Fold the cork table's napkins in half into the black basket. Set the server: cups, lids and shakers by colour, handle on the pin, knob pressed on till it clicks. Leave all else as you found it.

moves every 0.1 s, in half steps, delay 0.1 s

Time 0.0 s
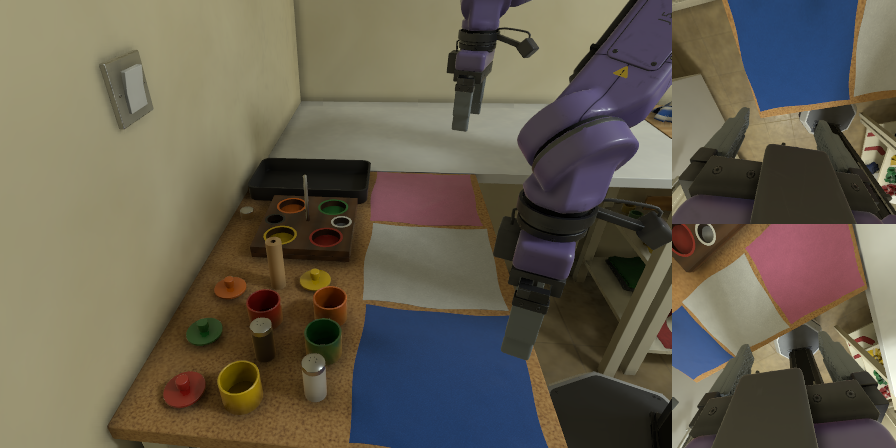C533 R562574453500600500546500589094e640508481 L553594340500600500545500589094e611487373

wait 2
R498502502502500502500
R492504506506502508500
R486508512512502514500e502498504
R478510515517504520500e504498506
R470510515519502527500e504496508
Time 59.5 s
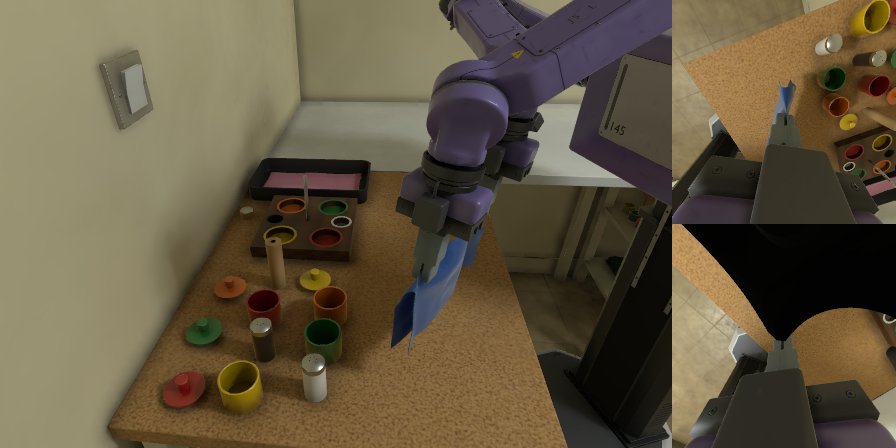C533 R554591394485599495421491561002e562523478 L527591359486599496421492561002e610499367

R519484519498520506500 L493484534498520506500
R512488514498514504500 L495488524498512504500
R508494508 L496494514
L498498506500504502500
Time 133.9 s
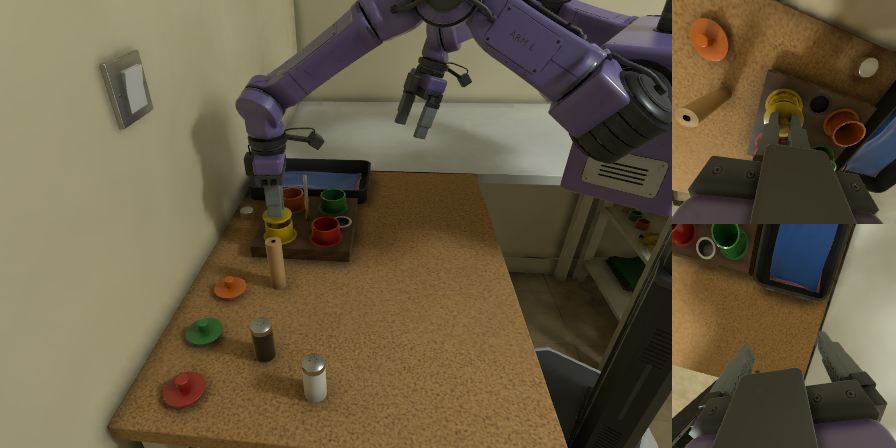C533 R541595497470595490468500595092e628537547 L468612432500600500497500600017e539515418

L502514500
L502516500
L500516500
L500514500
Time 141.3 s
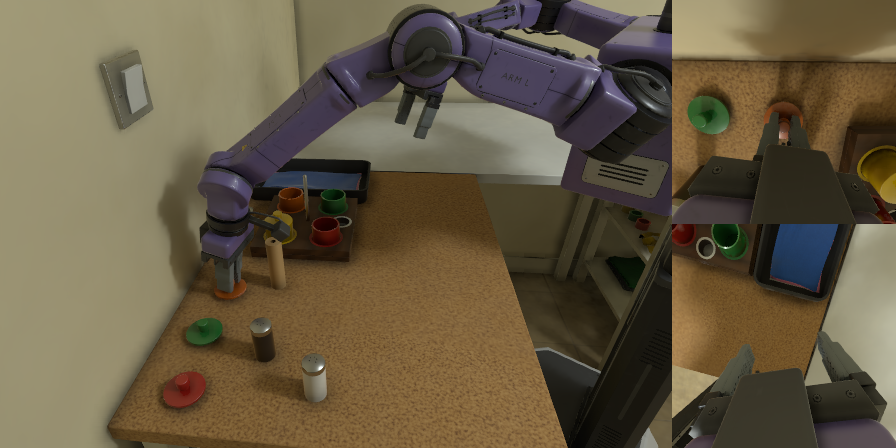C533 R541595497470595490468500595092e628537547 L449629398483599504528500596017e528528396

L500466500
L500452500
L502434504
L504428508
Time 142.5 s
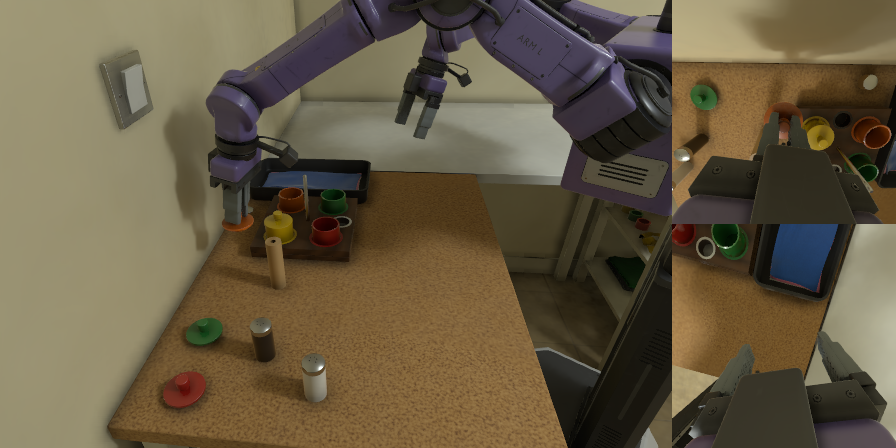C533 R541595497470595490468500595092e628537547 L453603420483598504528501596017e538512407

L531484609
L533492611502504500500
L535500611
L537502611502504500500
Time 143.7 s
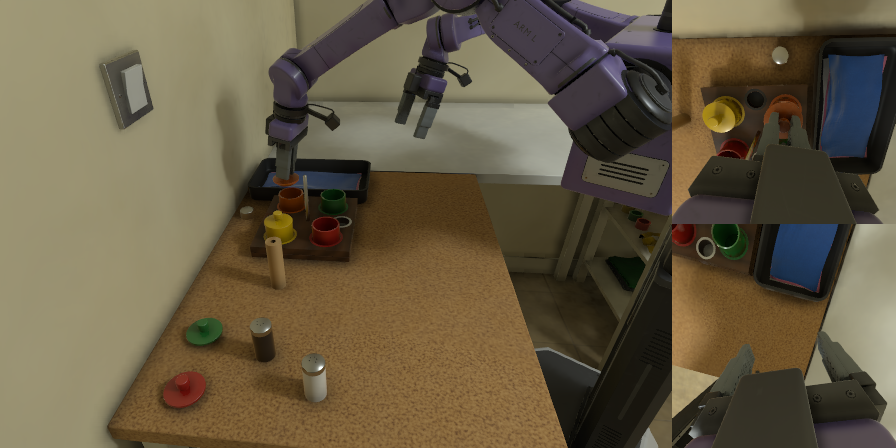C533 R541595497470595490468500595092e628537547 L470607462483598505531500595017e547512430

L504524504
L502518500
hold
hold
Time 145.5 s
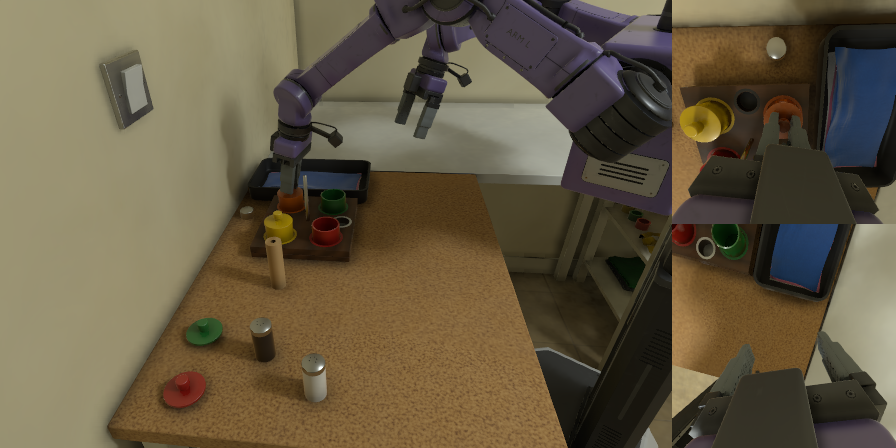C533 R541595497470595490468500595092e628537547 L471615463483598505531500595017e545516431

hold
hold
L500502500500500498519
L500500500
L500498500
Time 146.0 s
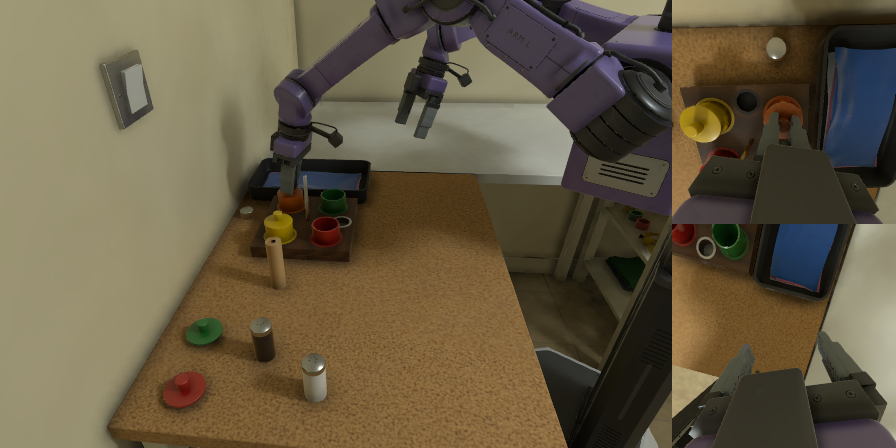C533 R541595497470595490468500595092e628537547 L471616463483598505531500595035e545516431

L500494500
L502488500
L502482500
L500470500
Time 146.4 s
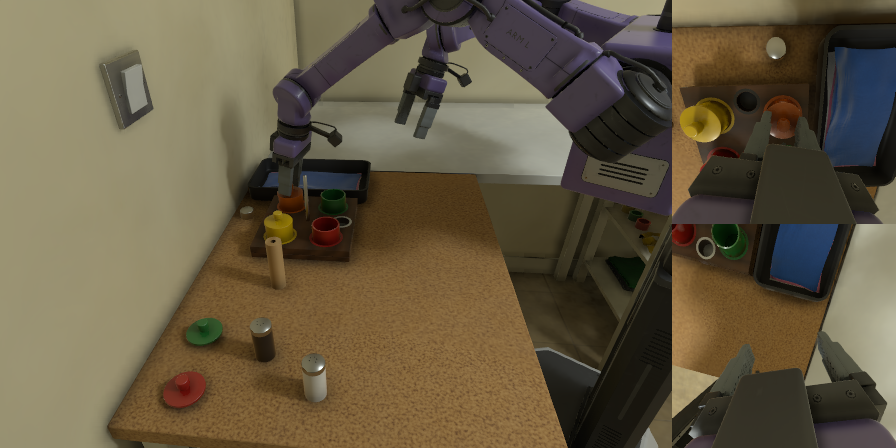C533 R541595497470595490468500595092e628537547 L471614463484599506531500595036e545516431

L498460498
L496448490
L491442480500498502500
L483444464500496502500
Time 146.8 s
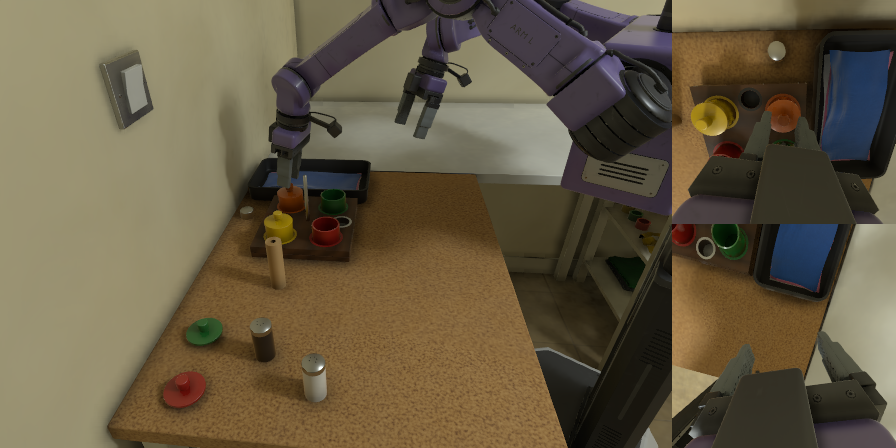C533 R541595497470595490468500595092e628537547 L470608462484598506531500595036e547512429

L475450449500492502500
L466460431500490500500
L460466419500488500500
L457474411500488502500
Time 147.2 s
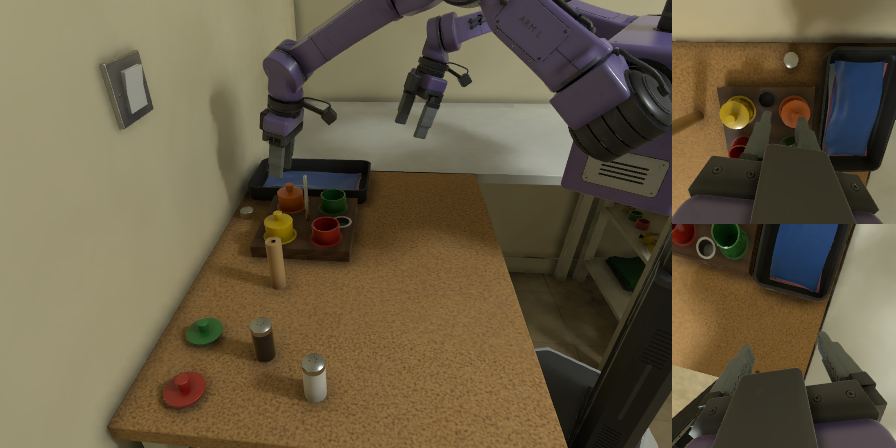C533 R541595497470595490468500595092e628537547 L467600455482598505528500596036e547509425

L459480405500488502500
L465488399500488502500
L467496393500488502500
L471504389500488502500
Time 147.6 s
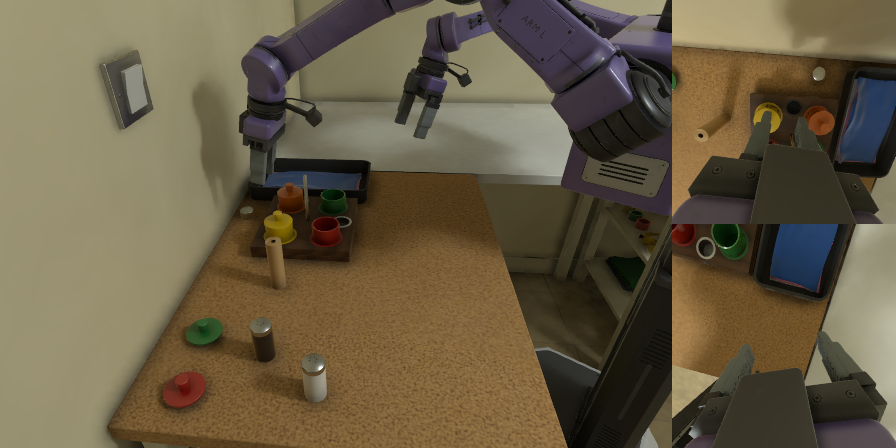C533 R541595497470595490468500595092e628537547 L460596437481598504520500598036e544507416

L473508385500488502500
L475510385500488502500
L475510385500488502500
L475512385500488500500
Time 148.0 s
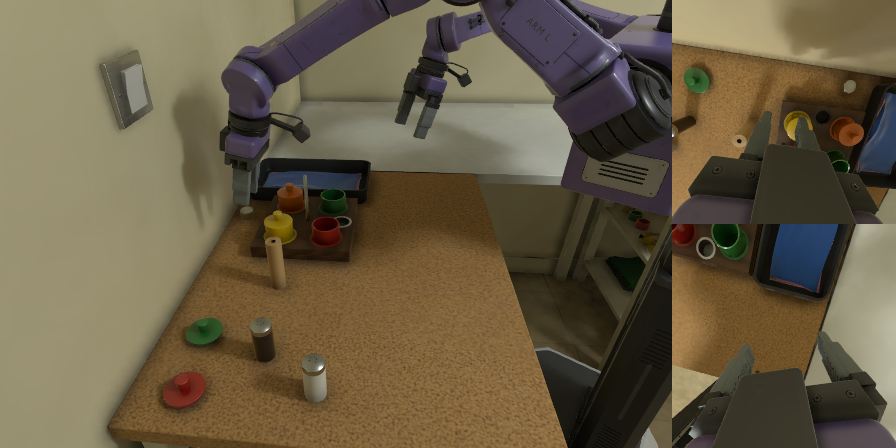C533 R541595497470595490468500595092e628537547 L455597418480598503513500599036e541507406

L475512385500488500500
L475516389498488500500
L475520391498488502500
L475528397498490502500
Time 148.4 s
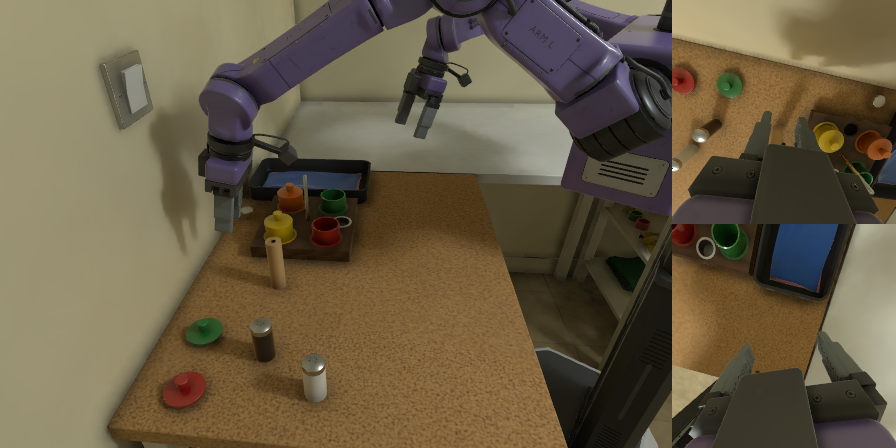C533 R541595497470595490468500595092e628537547 L451600399480598502506500600036e537510398

L475534401500490502500
L475540407500490500500
L475544413500492500500
L478548425500492500500
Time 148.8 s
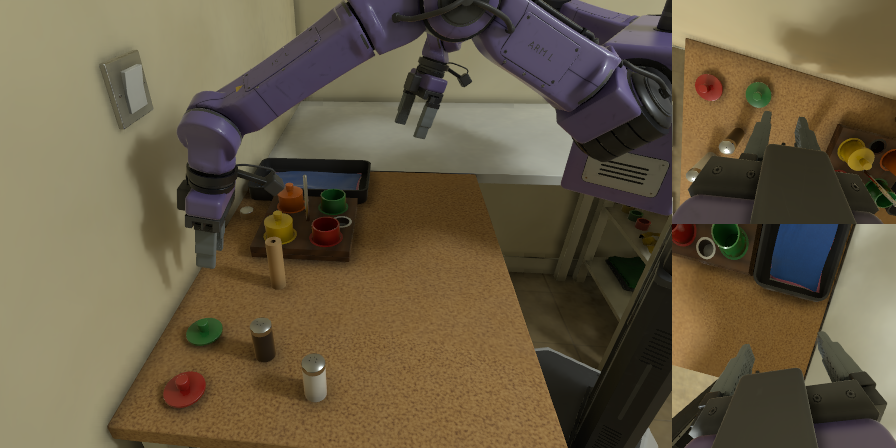C533 R541595497470595490468500595092e628537547 L447606382480598500501500600036e533517390

L480550439
L487552458500496502500
L493554474
L498552488
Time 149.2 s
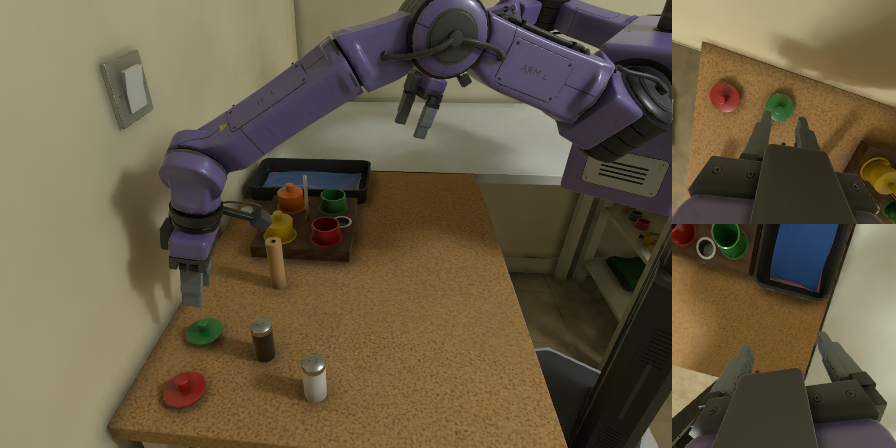C533 R541595497470595490468500595092e628537547 L444614372480598500498499600036e530525385

L500546496
L498534500
L500524500
hold
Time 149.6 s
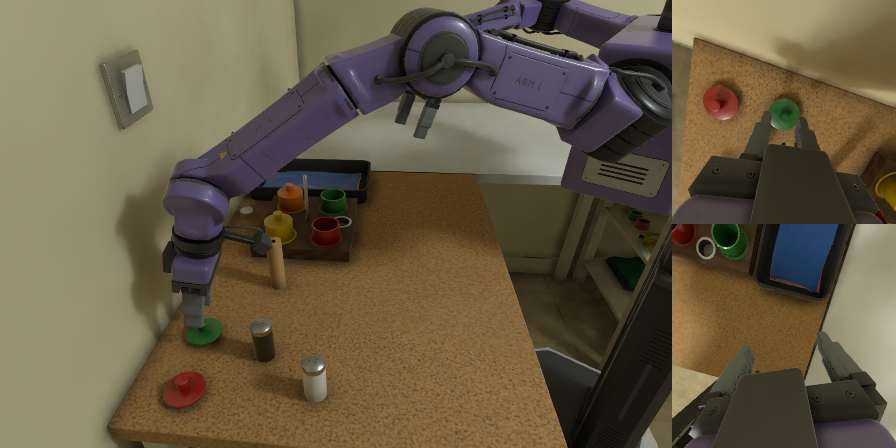C533 R541595497470595490468500595092e628537547 L444621371479598500497500600036e528528385

hold
hold
hold
L500504502
L500508502
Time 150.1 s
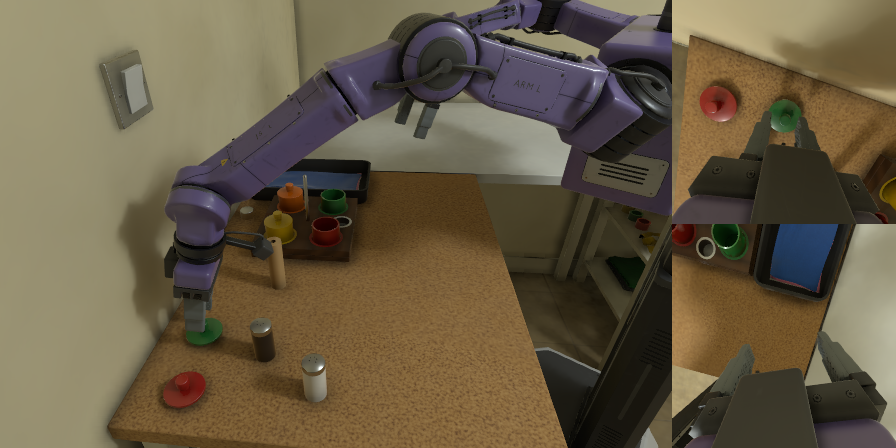C533 R541595497470595490468500595092e628537547 L444623371479598500497500600036e528529385

L502514502
L502518502
L502522502
L502524502
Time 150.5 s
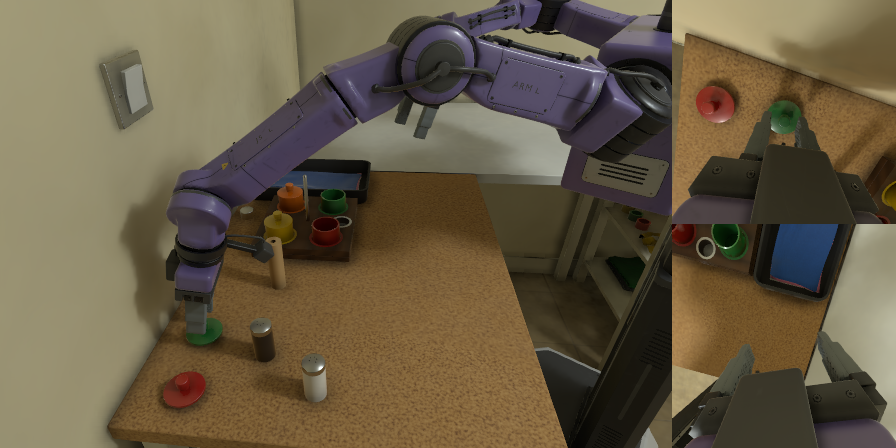C533 R541595497470595490468500595092e628537547 L444625371479598500497500600036e528531385

L502520502
L502516502
hold
hold
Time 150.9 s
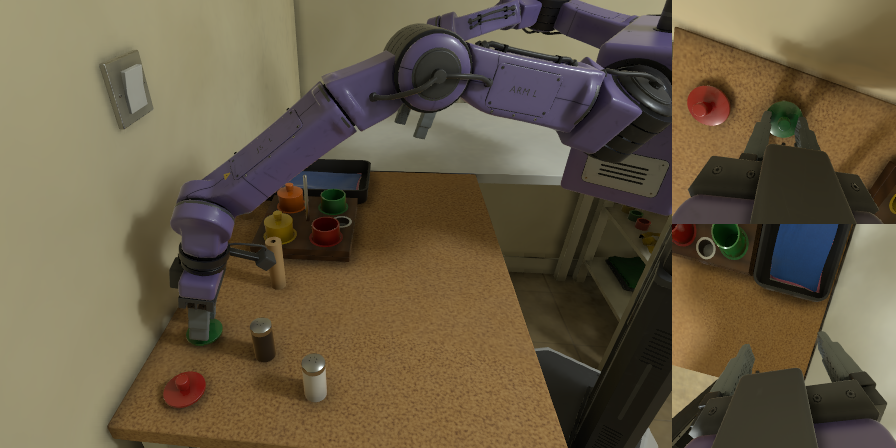C533 R541595497470595490468500595092e628537547 L444629372479598500497500600036e527532385

hold
L500500500500500500497
hold
L500500500500500500497
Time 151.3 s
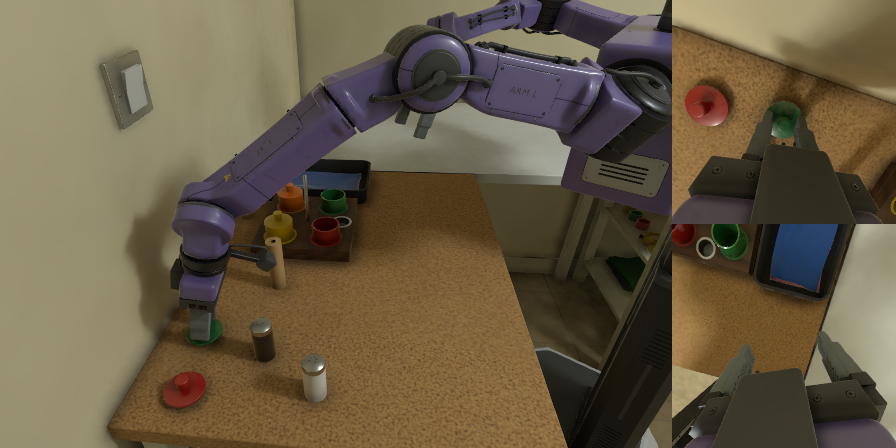C533 R541595497470595490468500595092e628537547 L444629372479598500497500600033e527533385

hold
L500498500500500500497
hold
L500498500500500500497
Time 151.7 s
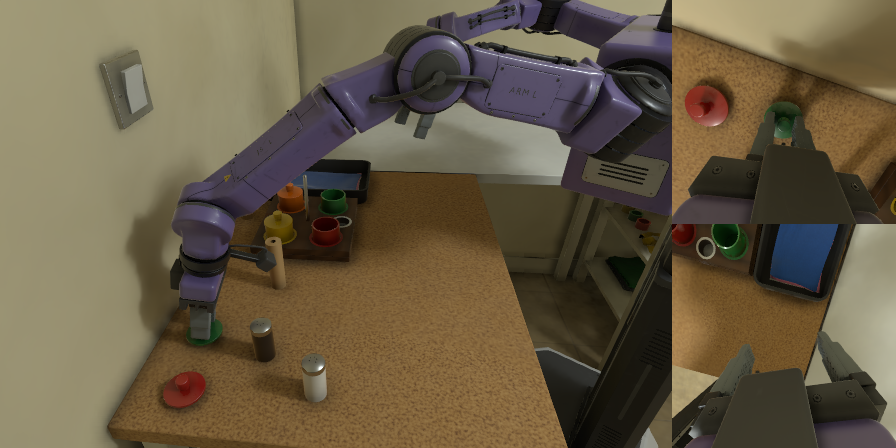C533 R541595497470595490468500595092e628537547 L444629372479598500497500600027e527533385

hold
L502500500500500500497
hold
L500500500500500500497
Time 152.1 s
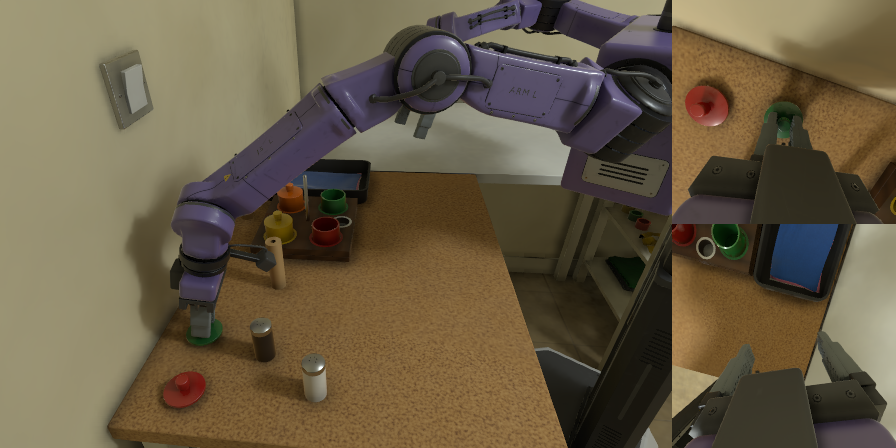C533 R541595497470595490468500595092e628537547 L444629372479598500497500600021e527532385

hold
L500500500500500500497
hold
L502500500500500500497
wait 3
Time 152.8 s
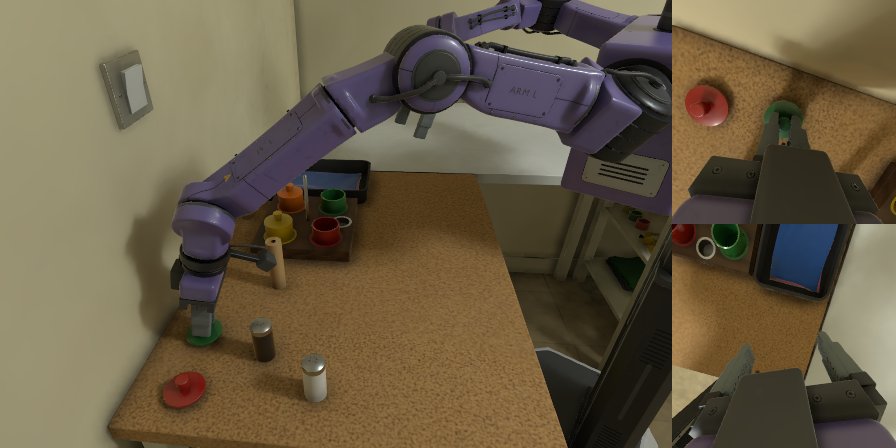C533 R541595497470595490468500595092e628537547 L444629372479598500497500600017e527533385

L500492500
L500482500
L500466500
L500452500e508472510
L502436502e512462512
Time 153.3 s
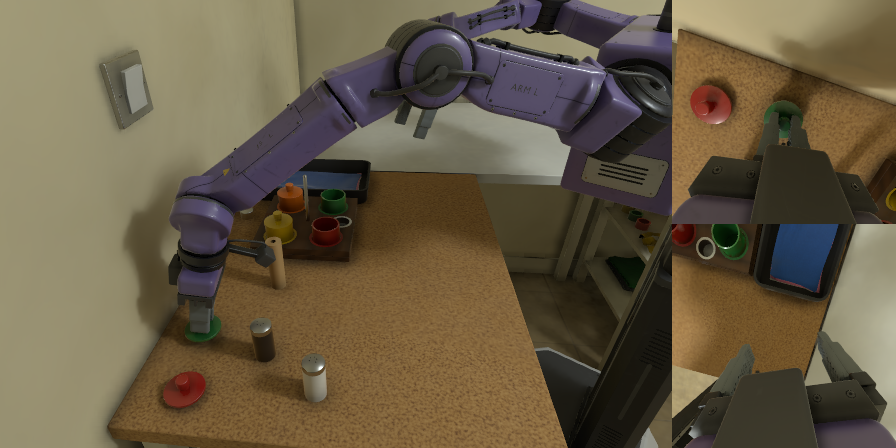C533 R541595497470595490468500595092e628537547 L444625372479598500497500600017e528530385

L506426504e516454512
L514424514e522442509
L527428523e528434513
L541432539e537424523
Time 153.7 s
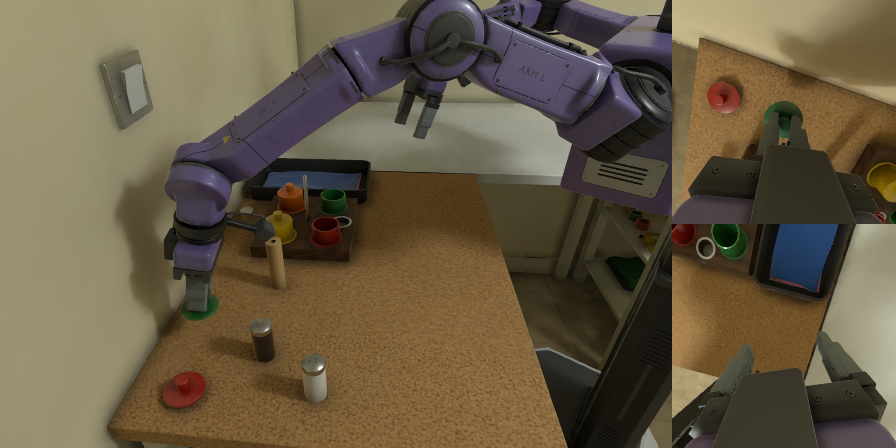C533 R541595497470595490468500595092e628537547 L446613373479598500497499600017e531521387

L556436552e545420533
L566440562e555418538
L572444568e559420540
L576450572e561428542
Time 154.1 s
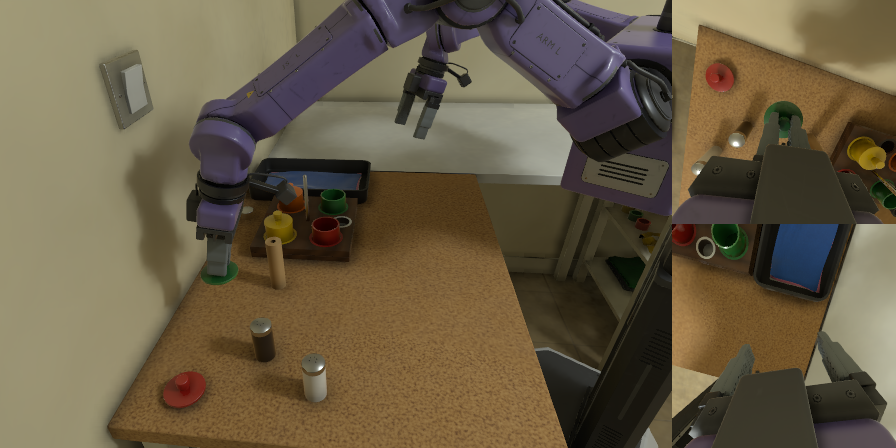C533 R541595497470595490468500595092e628537547 L456602383479598500497500600017e540507393

L576458574500498498500e563436546
L578472578e561446548
L578482582500498498500e559454550
L578492586e558460552
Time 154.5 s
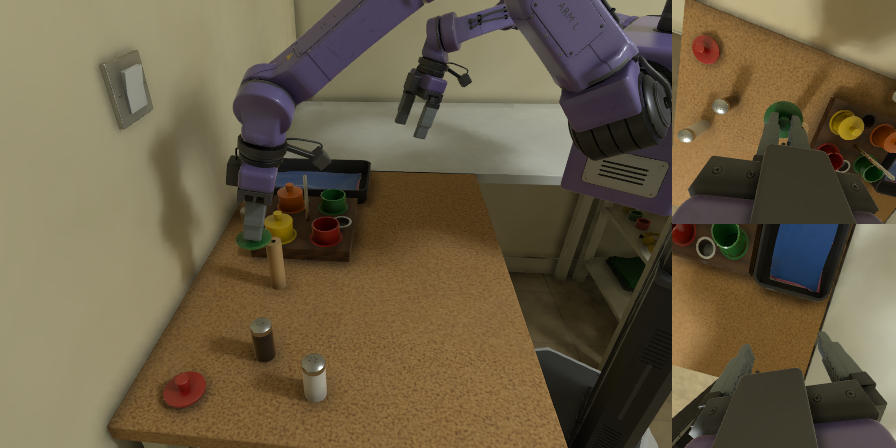C533 R541595497470595490468500595092e628537547 L468597396479598499496500600017e550497401

L578496586500498498500e556468552
L579500588
L576500586500498500500
L577500588500498500500
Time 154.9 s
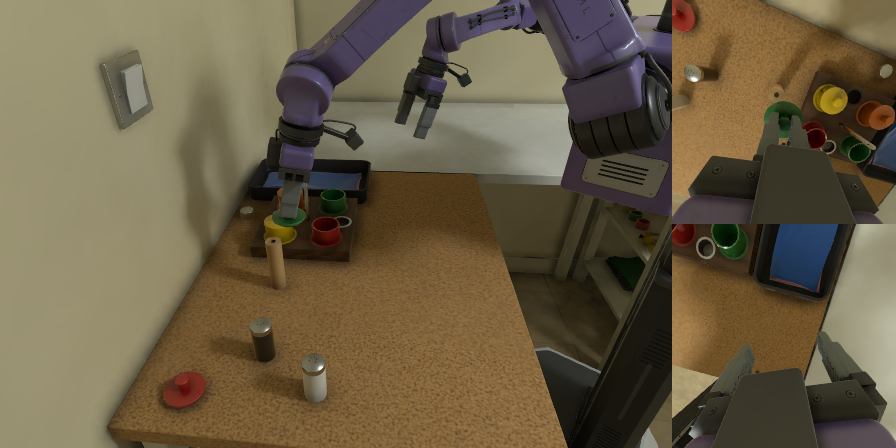C533 R541595497470595490468500595092e628537547 L481596410479598499495500600017e560492410

L575500588
L571502588500498498500
L563504590
L549508593
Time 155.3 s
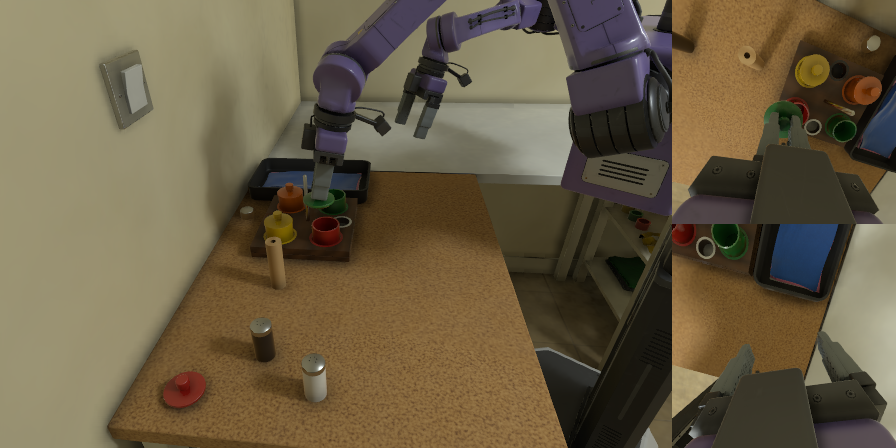C533 R541595497470595490468500595092e628537547 L493596425479598498494500600017e569490419

L539512595
L527516595
L519518596
L511520592
